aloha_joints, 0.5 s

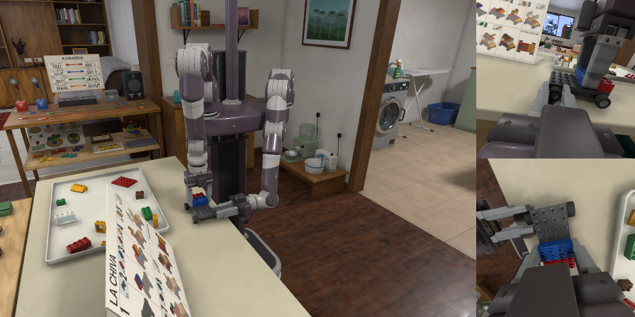R joints 29 37 42 114 1 -13 -29, 264 -303 53, 0 -1 -100, -3 -100 1, 63. L joints -40 95 47 18 -53 -79 15, 326 -259 22, -2 -100 1, -100 2 -1, 27. Torso joints 784. Base. Camera 1193 -638 662, -80 43 -41, 47 88 1
[-0.694, 1.666, 0.821, 0.314, -0.920, -1.371, 0.261, 0.28, 0.503, 0.650, 0.737, 1.984, 0.025, -0.235, -0.500, 0.66, 0.784, 0.000, 0.000, 0.000]

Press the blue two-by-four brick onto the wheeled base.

[-0.696, 1.664, 0.823, 0.316, -0.917, -1.365, 0.260, 0.00, 0.511, 0.689, 0.746, 1.952, 0.005, -0.248, -0.490, 0.56, 0.783, 0.000, 0.000, 0.000]
